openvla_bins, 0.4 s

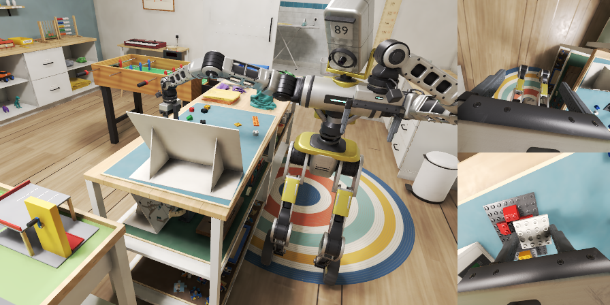R -281 -136 1388, -4 86 50, 44 -44 79, 63. L 379 -55 778, -5 87 50, -94 -21 27, 110. Base. Camera 667, 5 -87 -50

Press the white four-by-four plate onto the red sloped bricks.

111 154 114 128 127 128 123 128 128 128 128 128 128 255 128 128 128
